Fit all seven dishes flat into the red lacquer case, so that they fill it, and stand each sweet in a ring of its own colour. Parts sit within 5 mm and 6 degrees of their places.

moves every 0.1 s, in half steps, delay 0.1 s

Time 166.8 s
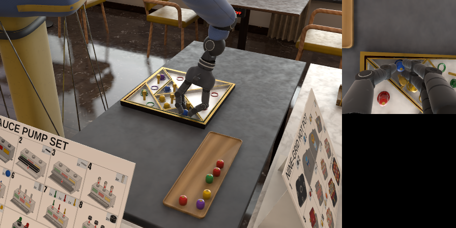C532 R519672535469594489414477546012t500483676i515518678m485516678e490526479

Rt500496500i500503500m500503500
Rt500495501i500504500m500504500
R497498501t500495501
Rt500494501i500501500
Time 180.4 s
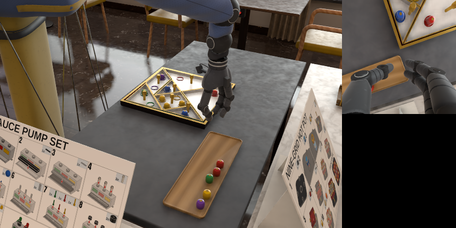C532 R540657505504600504579495561027t500475677i515524678m485524678e453528450

R483498407498564499500e455502478
R483498407498564499500
R485496408500562500500
R485494408500562500500
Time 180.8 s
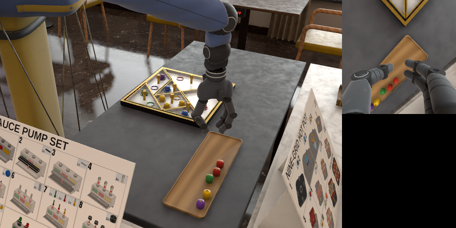C532 R537657484505600501598495518027t500475677i515524678m485524678e442528444

R483498407498564499500
R484496405498564499500e474498489
R483500407498562499500
R486510411498552499500
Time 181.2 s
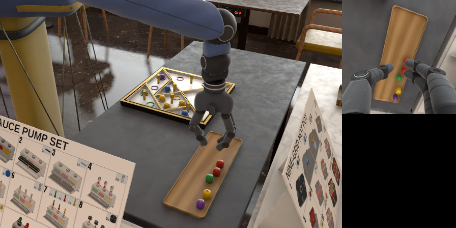C532 R534657464505600499596495472027t500475677i515524678m485524678e434528441

R486524420498538499500
R491536451500520500500
R496536485
R499526502498500499500
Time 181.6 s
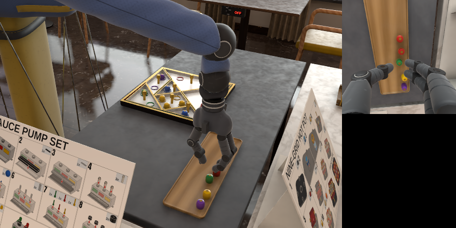C532 R532662448504600498584495446027t500475677i515524678m485524678e430530440

R498510504
R496502503
hold
hold
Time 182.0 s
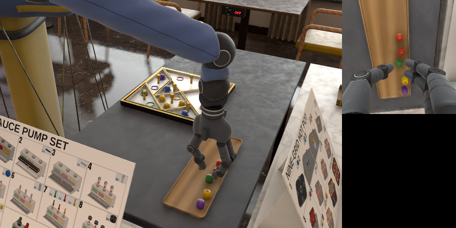C532 R532667448504600497584495446027t500475677i515524678m485524678e431532440

hold
R496504503
R496512503
R496522503
